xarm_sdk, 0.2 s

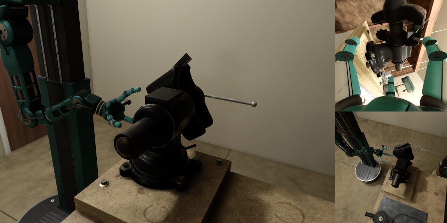R 17 501 1028, 15 97 20, 60 -25 76, 148, tips 0 -84 153, 73 42 153, -73 42 153. Camera 681 960 1372, -83 -41 -38, -46 89 3
arm.set_servo_cartesian([17.4, 501.1, 1028.2, 75.0, -38.3, -179.5])
arm.set_gripper_position(850)
arm.move_thumb(0.0, -84.2, 152.5)
arm.move_index(72.8, 42.0, 152.6)
arm.move_middle(-72.8, 42.0, 152.6)

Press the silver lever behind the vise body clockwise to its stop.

arm.set_servo_cartesian([17.3, 501.2, 1012.1, 75.0, -38.3, -179.5])
arm.move_thumb(0.0, -84.1, 152.6)
arm.move_index(72.7, 42.0, 152.6)
arm.move_middle(-72.7, 42.0, 152.6)
